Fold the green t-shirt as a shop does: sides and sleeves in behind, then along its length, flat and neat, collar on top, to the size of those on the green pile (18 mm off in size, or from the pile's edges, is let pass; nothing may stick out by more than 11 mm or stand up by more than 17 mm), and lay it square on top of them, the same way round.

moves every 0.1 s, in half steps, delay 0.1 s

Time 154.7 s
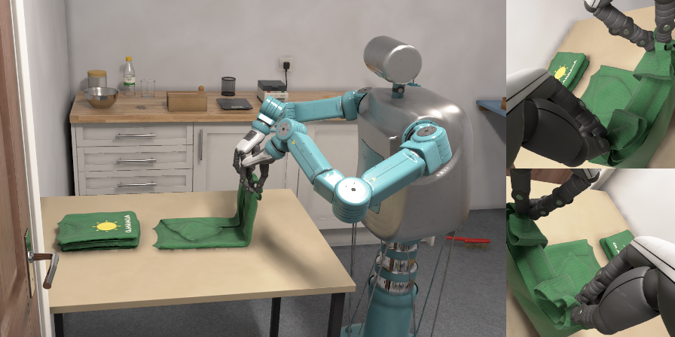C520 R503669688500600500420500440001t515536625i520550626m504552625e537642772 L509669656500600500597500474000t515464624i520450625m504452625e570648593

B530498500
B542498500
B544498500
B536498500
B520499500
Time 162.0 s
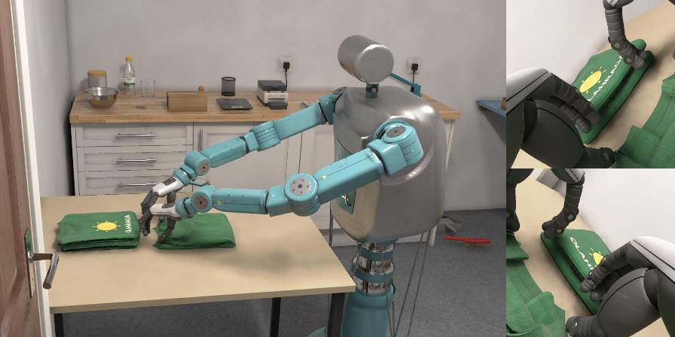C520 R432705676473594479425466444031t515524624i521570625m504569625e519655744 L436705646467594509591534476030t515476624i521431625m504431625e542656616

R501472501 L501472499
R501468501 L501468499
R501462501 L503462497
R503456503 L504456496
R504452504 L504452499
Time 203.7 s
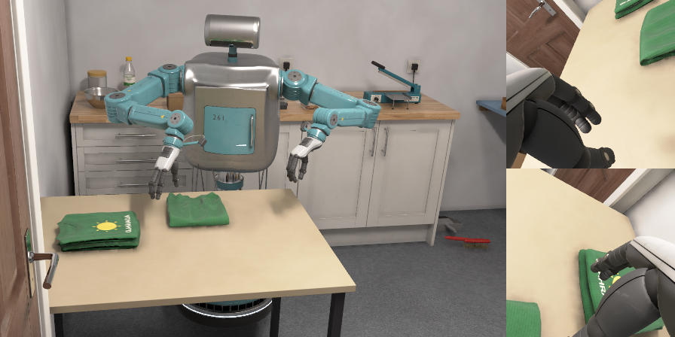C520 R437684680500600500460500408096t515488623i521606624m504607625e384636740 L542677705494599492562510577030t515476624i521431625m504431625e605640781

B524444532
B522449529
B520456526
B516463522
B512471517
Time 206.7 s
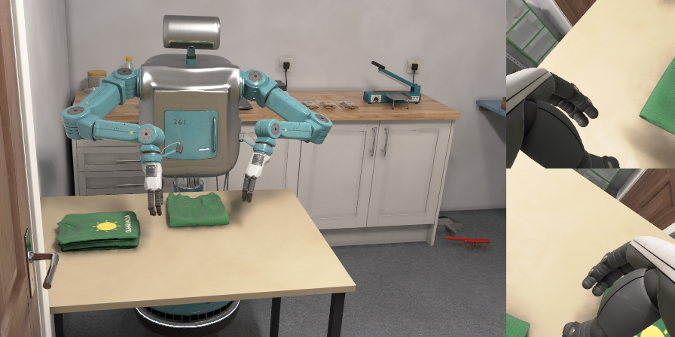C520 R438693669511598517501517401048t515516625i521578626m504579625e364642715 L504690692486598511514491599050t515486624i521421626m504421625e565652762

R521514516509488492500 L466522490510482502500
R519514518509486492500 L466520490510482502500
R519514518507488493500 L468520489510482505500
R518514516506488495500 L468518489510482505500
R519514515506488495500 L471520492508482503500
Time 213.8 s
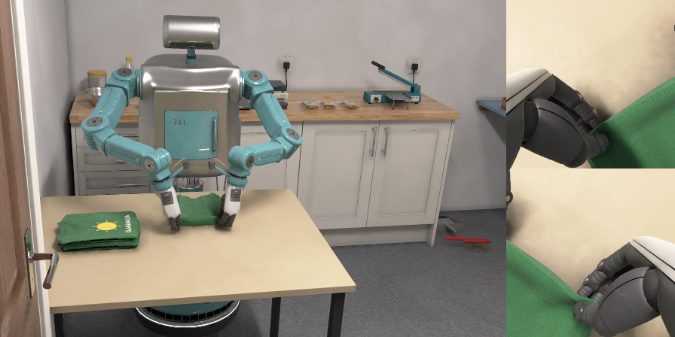C520 R449708679510580560523557421003t516540622i521557624m504558624e379648713 L485708687468581550483443581003t516460623i521443624m504441625e538659743

R498478504496500498500i499493498 L500478503496500498500t500490496
R498474504494500497500 L498474504494500500500
R498472504493500498500e483482497 L498470504493500498500
R498470504493500498500 L498468504493500498500
R500468506496500498500 L500468503494500500500
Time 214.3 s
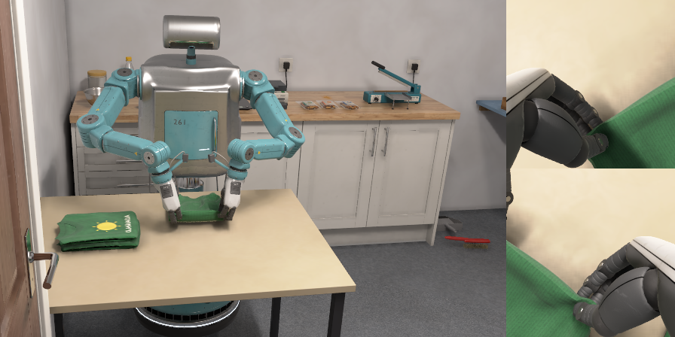C520 R449702680511582555524552418003t516540622i521557624m504558624e375645713 L484702688469584546482448584003t516460623i521442624m504441625e541658744

R498472504496500498500 L501472504494500500500
R500476503496500498500 L500476503496500498500
R500480503496500498500 L498482504496500498500
L499490501
R500496500 L500496500
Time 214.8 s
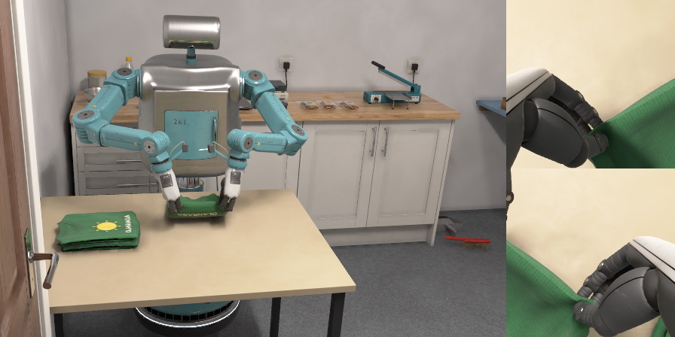C520 R449696681513584552525548416003t516540622i521557624m504558624e373643713 L484696688470586542482452586003t516460623i521442624m504441625e542656744

hold
hold
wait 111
R500492503497500500500 L500492503497500500500
R497482506496500498500 L500482506496500498500
R497476508493500498500 L500476508496500498500
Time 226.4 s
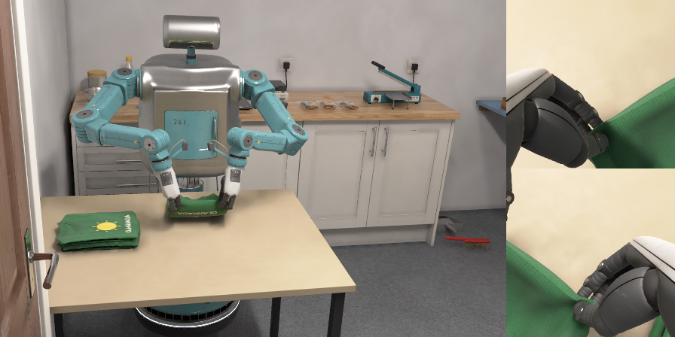C520 R449694682513585551525547415003t516540622i521557624m504558624e372642713 L484694689470587540482453587003t516460623i521442624m504441625e543656744

R498474510493500498500 L498474510494500500500
R498472510494500497500 L498472510493500498500
R497468508494500497500 L497468508493500498500e511484498
R497466508493500498500 L497466508493500498500
R498464510493500498500 L498464510493500498500
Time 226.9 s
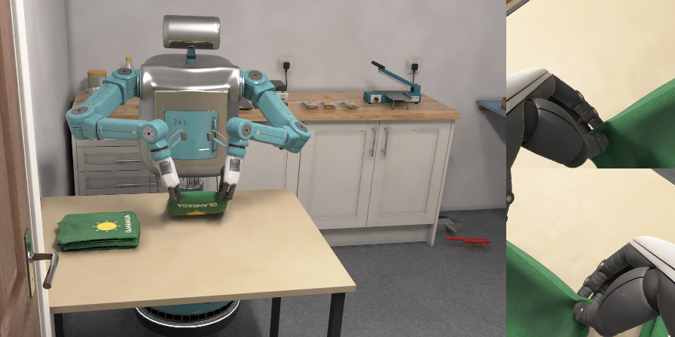C520 R448687684515588545526541412003t516540622i521557624m504558624e368640713 L484687691471589535481459589003t516460622i521442624m504441625e546653744

R500462511493500498500 L498462510492500497500
R498460510492500497500 L498460510490500498500
R497458508490500498500 L497458508490500498500
R498456507490500498500e489476500 L498456507490500498500
R500454506489500497500e489474500 L498454504490502498500
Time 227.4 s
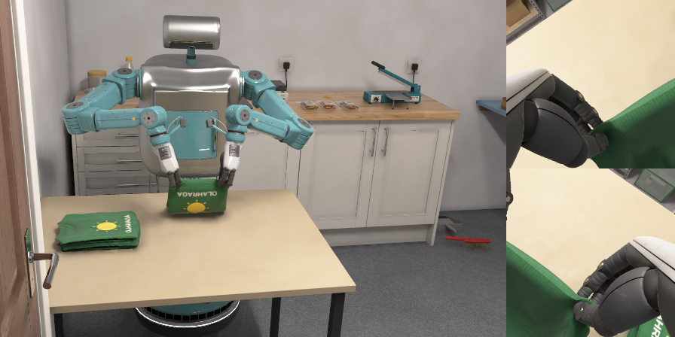C520 R448676686516591538526533409003t516540622i521557624m504558624e364635713 L483676693473592527480467592003t516460622i521442624m504441625e547650743

R500454503490500495500e489476500 L500454503490502498500
R499454501492500497500 L500454503490500498500
R499454501490500498500t500509497 L500454503490500498500
R500452503489498497500 L499452501490500498500
R501452501489498497500 L499452501489500497500e506462492
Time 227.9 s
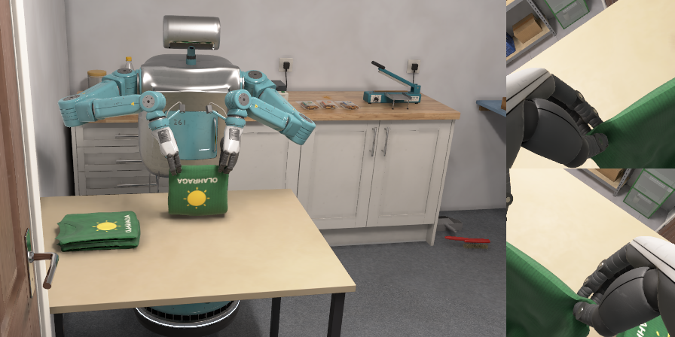C520 R448664686519594529527523407002t516540622i521557624m504558624e362630713 L483664693474595518480476595003t516460622i521442624m504441625e548645742

R500452500492500497500t500509497 L500452500489500497500e510452493
R500454500492500497500 L503454500490500498500e509456495
R500456500489500497500 L500454500490500498500e507458496
R499454499489500497500i500492497 L500456500490500498500e507456496
R499456499492500497500t500509497 L500456500490500498500e506460497
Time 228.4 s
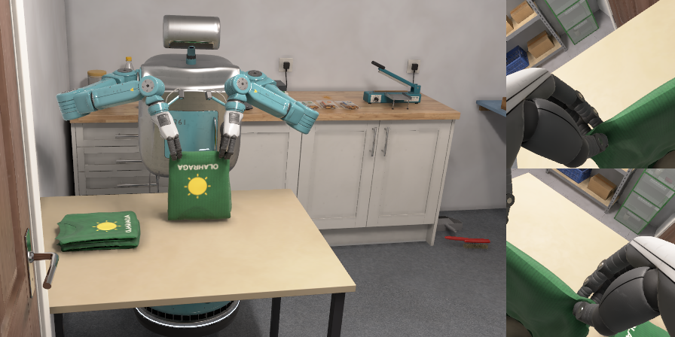C520 R448652686522595520528514405002t516541622i521558624m504558624e361624713 L483652693477597509480486597003t516460622i521442624m504441625e550633740

R500458500492500497500 L501458499492500497500
R501460499492500497500m501497499 L500458497490500498500
R500462497492500497500 L500462497492500500500e501470499
R500466497493500498500 L500466497493500498500e508460503
R501466499493500498500 L502466496493500498500
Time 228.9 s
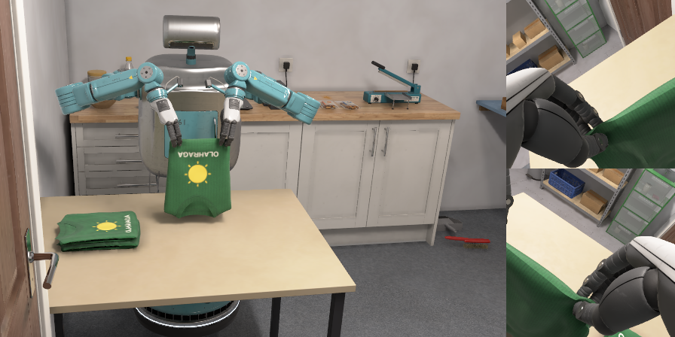C520 R448642685524596513528506404002t517541623i521557624m505558624e361620713 L483642692478598502480494598003t516459622i521442624m504441625e551625740

R503468497493500498500 L500468497493500498500
R502472496493500498500t500510497 L500472497493500498500
R499476496494500500500 L502476496
R500478497496500498500m500496499 L502478496496500498500
Rt500510496 L500486497
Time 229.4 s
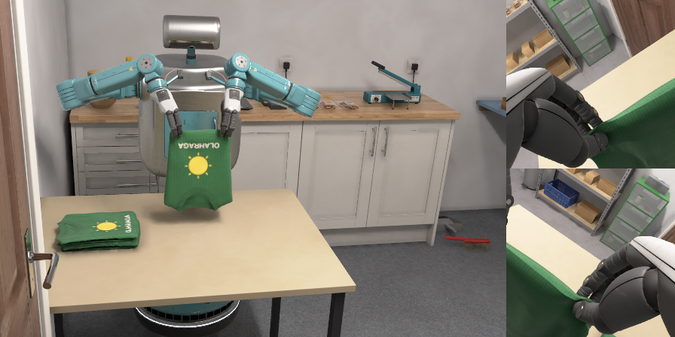C520 R448635684525596508528501404002t517541623i521557624m505558624e362617713 L484635691480598497480499598003t516459622i521442624m504441625e551620740

R500496500i499491497 L500494500497500500500
hold
Rm500496498
hold
hold
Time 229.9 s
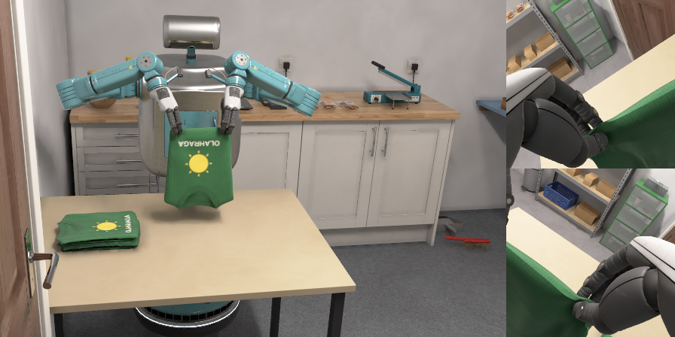C520 R448635684526596508528500404002t516541623i521557625m505557624e362617713 L484634691480598496480500598003t516459622i521442624m504441625e551620740

Rt500511496
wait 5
R503498497497502500500 L503500494499502499500
R506498495497504500500 L505500487497504500500
R507500493496506498500 L508500485494506500500
R506502492496508498500 L509500483494508500500
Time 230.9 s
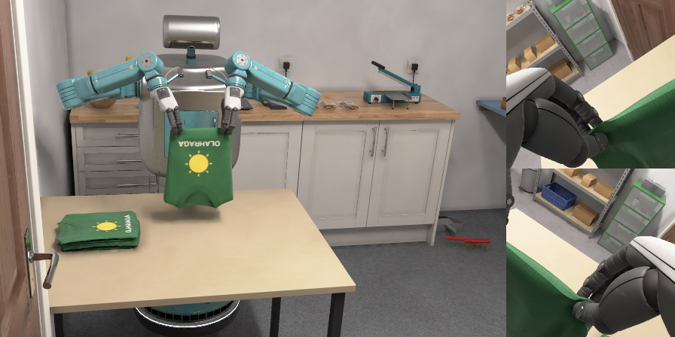C520 R449634683526596506526499404002t516541623i521557625m505557624e362616713 L484634689480598495481502598003t516459622i521442624m504441625e552621740

R507502493496508498500 L509500481493510498500
R509500492496510498500 L512500478493510498500
R510500490496510498500 L514502476493510498500
R512500489493510498500 L512502475492510500500
R512500489493512498500 L512500472490512498500
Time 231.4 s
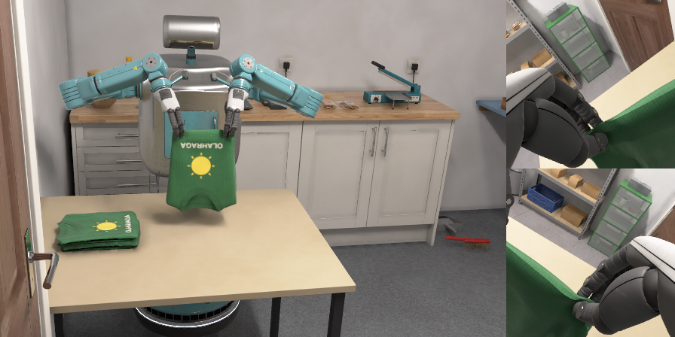C520 R451635681528596500518495402002t516541623i521557625m505557624e365616712 L487635684480598491490508599003t516459622i521442624m504441625e554623742

R513500488493512498500 L515500469490512498500
R515500486493514498500 L517500468489512500500
R516500488493514498500 L517502468489514500500
R516500488493514498500 L515502467489514500500
R516502485492514500500 L517502465489514500500
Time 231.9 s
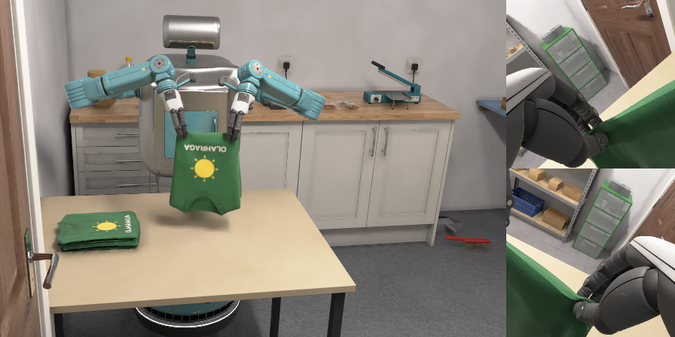C520 R455635677528595491507488401002t516541623i521557625m505557624e371616711 L491635675480597484502517599003t517459622i521442624m504441625e556626744

R518502487492514500500 L516502464487516501500
R519502485492516500500e528488495 L516502464487516501500
R519502485492516500500 L516500464487516501500e507508507
R519500485492516500500 L517500462487516501500e507506507
R520500484492516500500 L517502462486516502500
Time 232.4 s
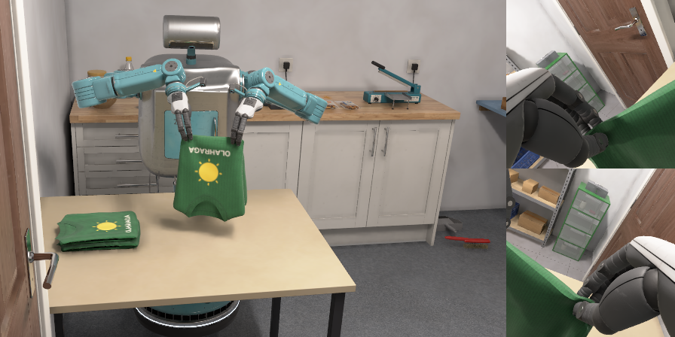C520 R460635673527594480493481402002t516541623i521557625m505557624e378613709 L495635666477594477515527595003t517459622i521442624m504441625e558628746

R520502484493516501500 L517502462487516504500
R522502485493514501500 L516500464489516502500
R522500485492514500500 L513502464489514502500
R522500485490516501500 L513502464487514504500
R520500484491516502500 L514502465487514504500
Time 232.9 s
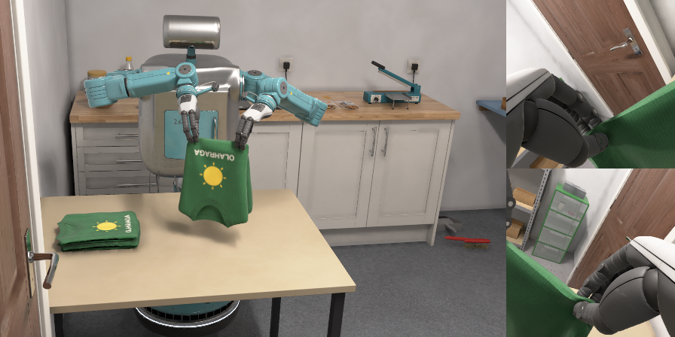C520 R465635668523593470480475405002t516541623i521557625m505557624e388613709 L499636656471591470527538589003t517459622i521442624m504441625e557631745

R522502485493514501500 L515502467489514502500
R520502487493514501500 L511502468490514504500
R519500488493512501500 L511500468490514504500
R519500488493512501500 L511500471490514504500
R519500488493512501500 L510502472491512502500
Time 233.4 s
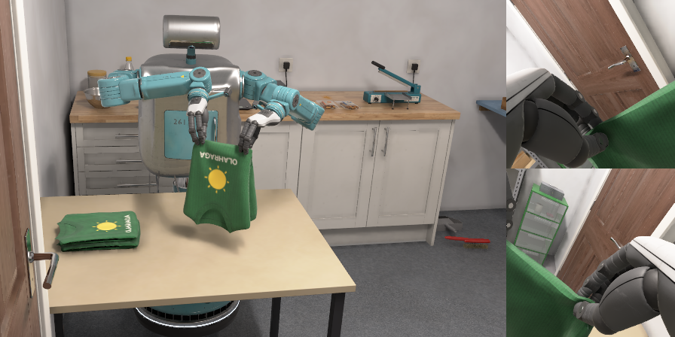C520 R470636664517591462469468410002t516541623i521557625m505557624e398612709 L502636647464587466537547580003t517459622i521442624m504441625e554634743

R516500488493512501500 L511502474491510502500
R515500489494510503500 L509502475491510502500
R515502489494508503500 L508500479493510504500
R516502491496508501500 L506500480494508503500
R513500491496508501500 L505500482494508503500
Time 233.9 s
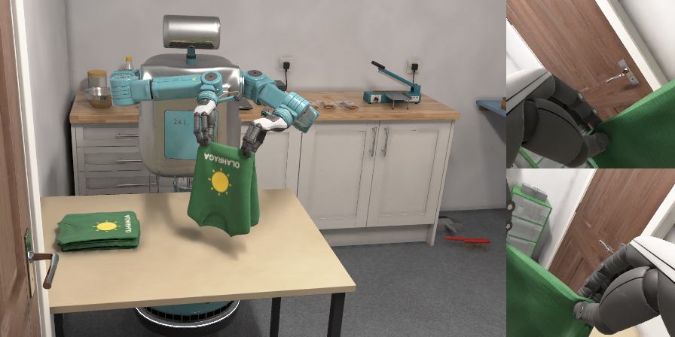C520 R474636661512589456461463415002t516541623i521557625m505557624e406612711 L504636640458583464543553573003t517459622i521442624m504441625e548634739

R510500493496506501500e522490507 L506500483494506503500
R509500495497506500500e517488506 L505502487496506501500
Re510488505 L503500492
hold
R500500500 L500498500
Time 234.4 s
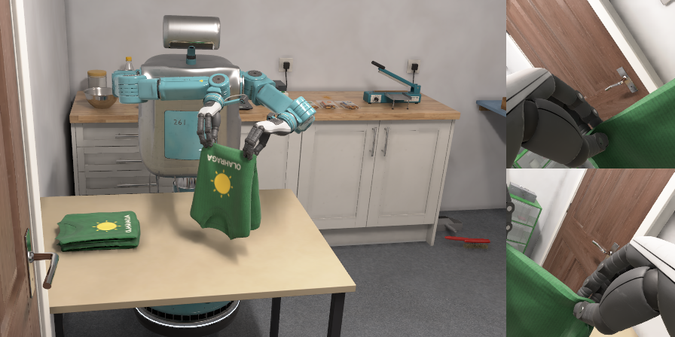C520 R476636659509588453457461418002t516541623i521557625m505557624e410610712 L505636637455581463545556569003t517459622i521442624m504441625e545633737

hold
hold
hold
hold
hold
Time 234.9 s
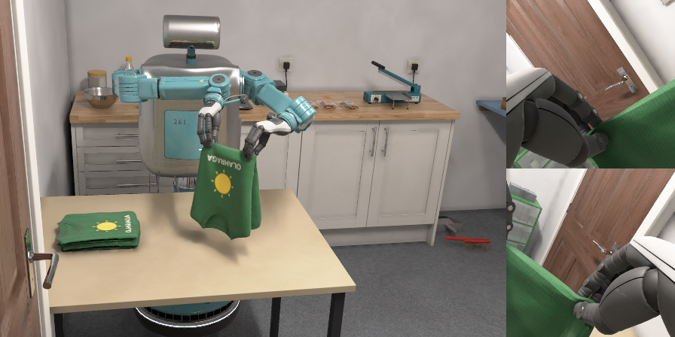C520 R476636659509588453457461418002t516541623i521557625m505557624e410610712 L505636637455581463545556569003t517459622i521442624m504441625e545633737

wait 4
B500500496
B500501486
B501501473
B501501461
B501501450
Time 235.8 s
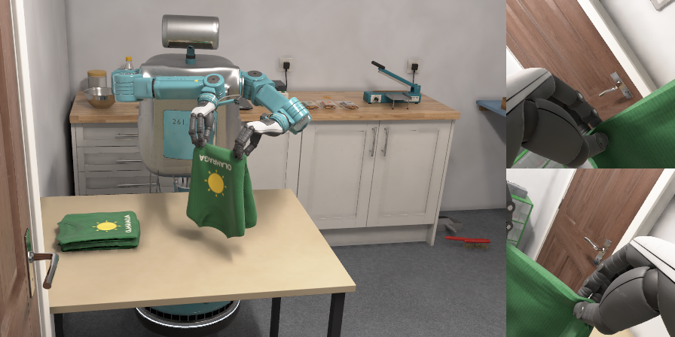C520 R465636657506588453451461422002t515541623i521557625m505557624e403610715 L492636633452581467550556566003t517459622i521442624m504441625e539633730

B502501441
B502501434
B502501429
B502501425
B502501424
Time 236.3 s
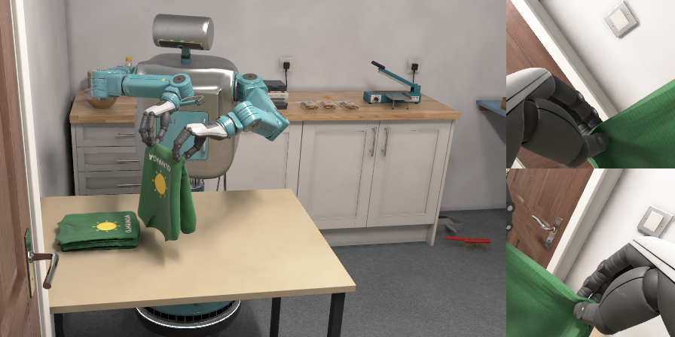C520 R426636656494588453433461436002t515541623i521557625m505557624e381610728 L446636626446582480565556551003t517459622i521442624m504441625e516633708

B502501425
B502501429
B502501435
B502501443
B502501452
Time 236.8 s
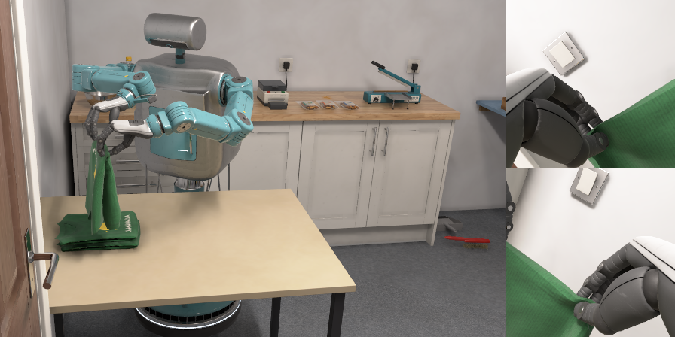C520 R387636665482588456419461456002t515541623i521557625m505557624e362610746 L399636631442582494576556532003t517459622i521442624m504441625e488633692

B501501462
L501500499501500501500 B500501474
B500500487
hold
R501500499501500501500
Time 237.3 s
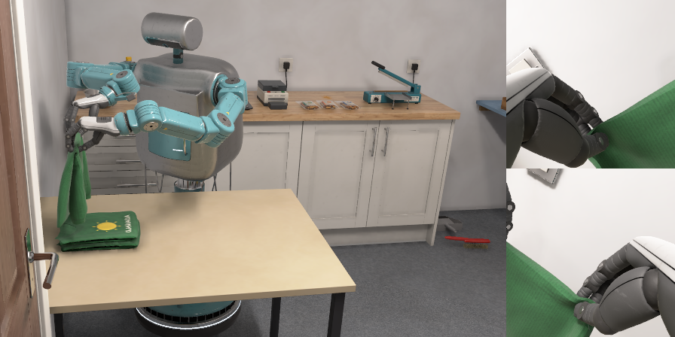C520 R376636671478588458416461463002t515541623i521557625m505557624e357610753 L384636635442581500578556526003t517459622i521443624m504441625e478633689

hold
hold
hold
hold
hold
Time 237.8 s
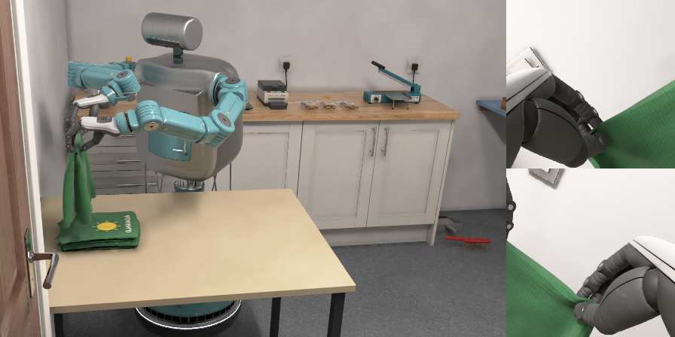C520 R376636670478588458416461462002t515541623i521557625m505557624e357610753 L384636635442581500578556526003t517459622i521443624m504441625e478634689

hold
hold
hold
hold
hold
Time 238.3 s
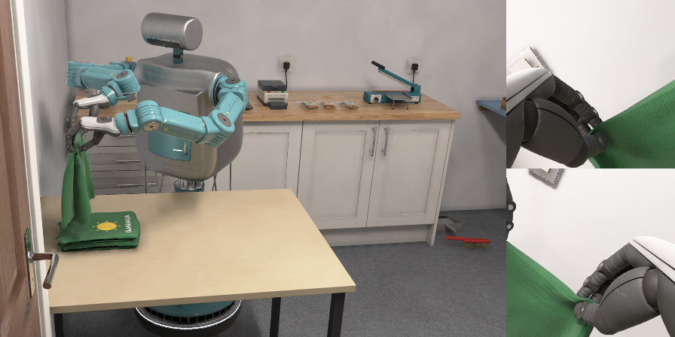C520 R376636670478588458416461462002t515541623i521557625m505557624e357610753 L384636635442581500578556526003t517459622i521443624m504441625e478634689

hold
hold
hold
hold
hold
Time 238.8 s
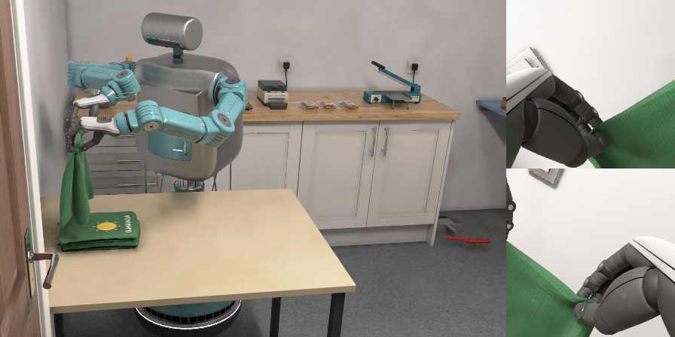C520 R376636670478588458416461462002t515541623i521557625m505557624e357610753 L384636635442581500578556526003t517459622i521443624m504441625e478634689

hold
hold
hold
hold
hold
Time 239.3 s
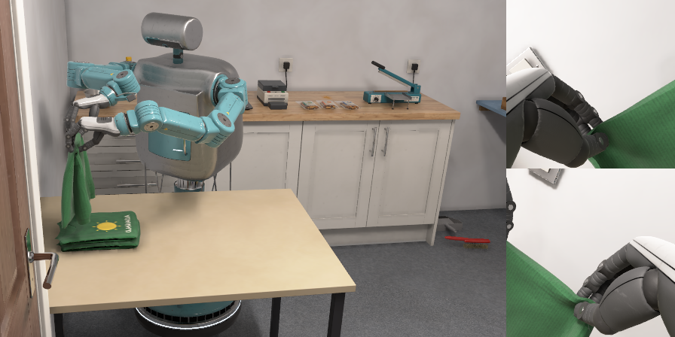C520 R376636670478588458416461462002t515541623i521557625m505557624e357610753 L384636635442581500578556526003t517459622i521443624m504441625e478634689

hold
hold
hold
hold
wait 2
R497500500 L497500500499498501500
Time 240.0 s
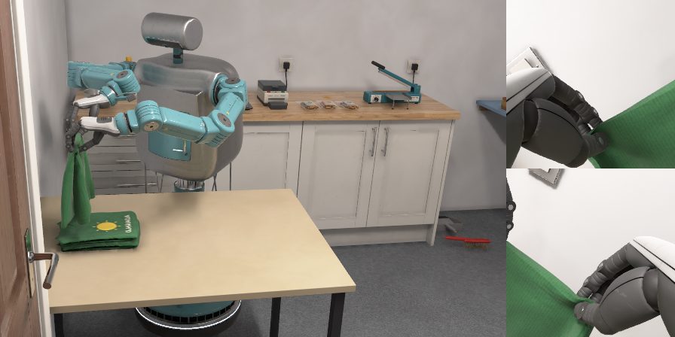C520 R376636670478588458416461462002t515541623i521557625m505557624e357610753 L384636635442581500578556526003t517459622i521443624m504441625e478634689

R493500498500500503500 L493500501498498504500
R490500498498500504500 L492502500497498506500
R490500498498500504500 L489502500497496506500
R489500500498500504500 L489500500495496507500
R489500500498500504500 L489500500495496507500
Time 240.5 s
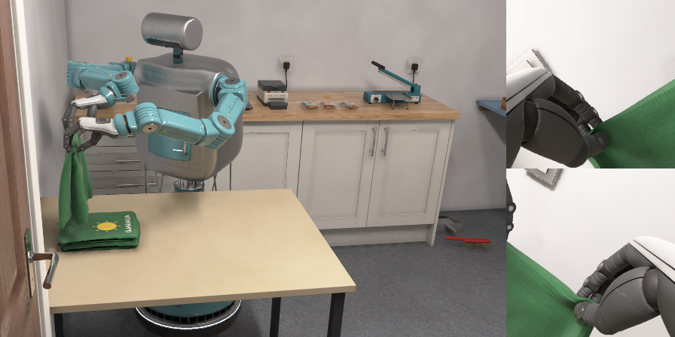C520 R374636670475587457417458463002t515541623i521557625m505557624e356610753 L382636635438578496575560527003t517459622i521442624m504441625e478636689

R487500498498502504500 L489502500497496508500
R486502497498502504500 L486502499497494508500
R485502498500500506500 L486502499495494507500
R483502499500500506500 L486502499494494508500
R485502498497500506500 L483502499494496508500
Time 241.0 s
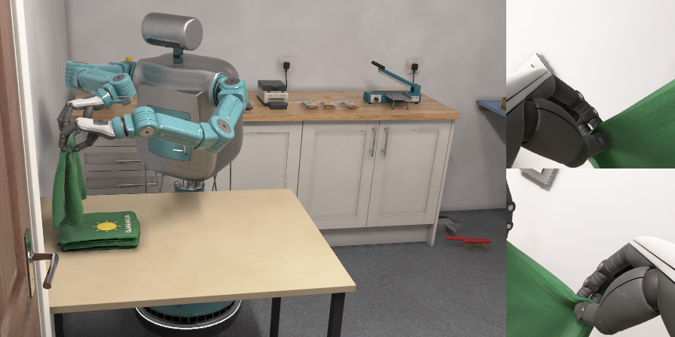C520 R370636670471586457419454463002t515541623i521557625m505557624e355610754 L378636635433574490569566528003t517459622i521442624m504441625e478639690

R485502498497502506500 L483502499495496507500
R483502497500502506500 L482502498495494507500
R482502498500502506500 L482504498495494507500
R482502498 L482506498495494507500
R480504496498500504500 L482506498495494507500
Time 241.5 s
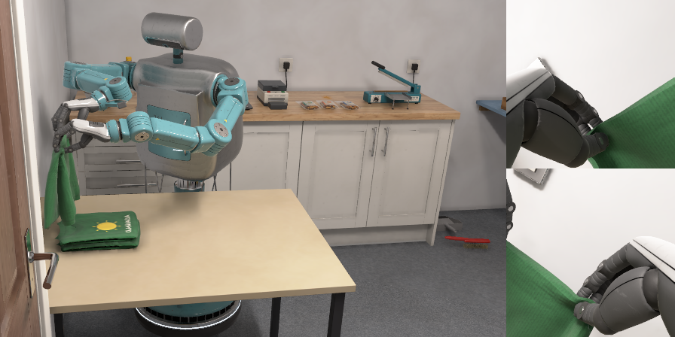C520 R365637669467584456421450465002t515541623i521557625m505557624e353611755 L374637634429569484564572528003t517459622i521442624m504441625e475642691

R479504495 L479504498495496507500
R479504495500502503500 L480504496497496506500
R477504496500502503500 L479506495498494504500
R479506498 L477506496497494503500
R477508496 L477508496497496503500
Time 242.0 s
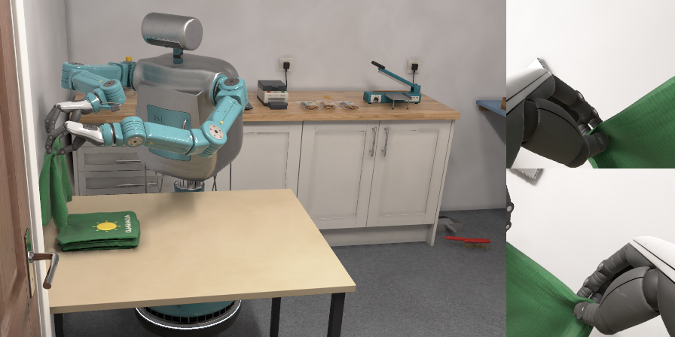C520 R359638668465583456422448466001t515541623i521557625m505557624e351612756 L368638633427565479559575529003t517459622i521442624m504441625e471644692

R476510495501502501500 L475510496499496501500
R475516493 L475518493499496501500
R473524492e494508500 L472522493497496500500
R475530493500502500500e494508503 L475530493
R479530495 L478532493
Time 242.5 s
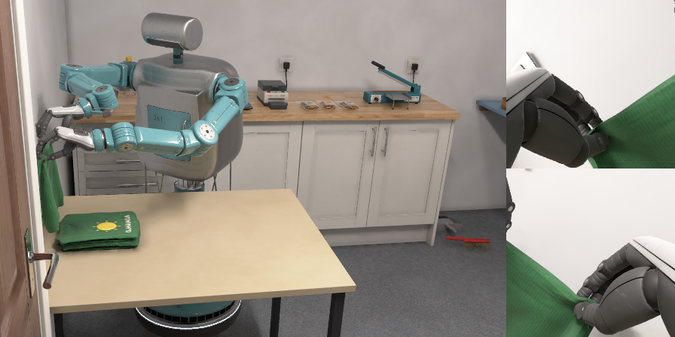C520 R353643666463583457422448466001t515541623i521557625m505557624e349614756 L361643631428564476558576530003t517459622i521442624m504441625e463644695

R489532497500502500500 L489532497500498500500
R497536500 L499534501
R511536503 L510534502
R521532505 L520532504
R525526507 L525526507
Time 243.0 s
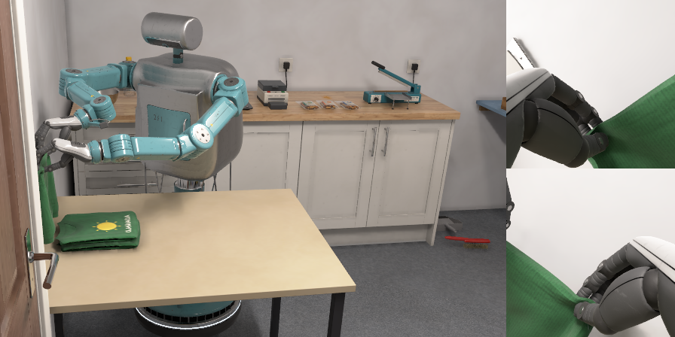C520 R353652666463583458421448467001t515541623i521557625m505557624e350619756 L362652631428565475557576530003t517459622i521442624m504441625e463648697

R527518505 L528520507500502500500
R529514508500498500500 L528514507501504501500
R531512510500496500500 L531512507503506500500
R531510510499496499500 L532510508501506499500
R531510507497496500500 L532510508501506499500
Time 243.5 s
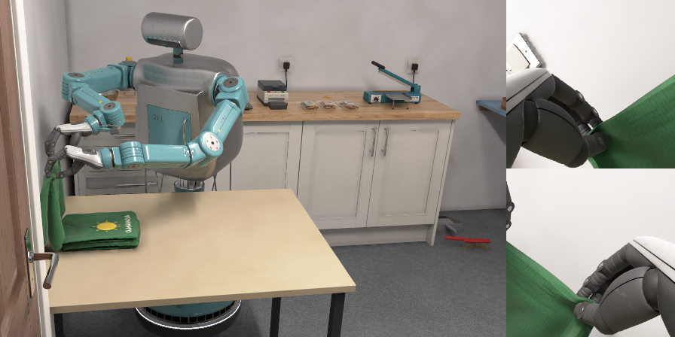C520 R361656668464583456422448466001t515541623i521557625m505557624e352621754 L369656633427565478559576529003t517459622i521442624m504441625e471654697

R531512507 L531512507501506499500
R528514507499498499500e510500496 L528512507501506499500
R527514508499496499500 L527512505
R524514508 L524514505503504500500
R522516507500498500500 L524516505503506500500e523510498
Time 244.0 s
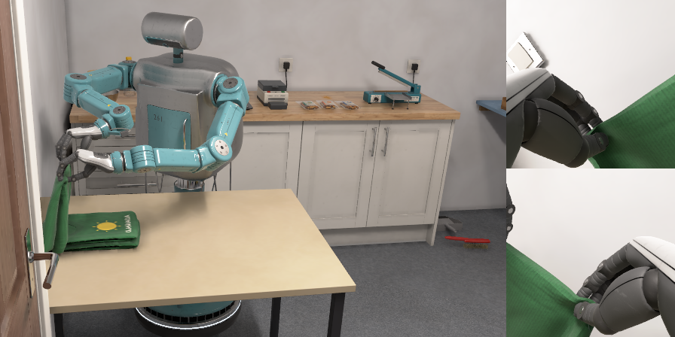C520 R368659670466582454423448464001t515541623i521557625m505557624e354623754 L377659635427566482560575528003t517459622i521442624m504441625e478657697

R522516507 L522516507
R522516507499498499500 L523516504500504500500
R521514505 L521514505500504500500
R518516505500498500500 L520516504501504499500
R518516505500498500500 L518516505501504499500
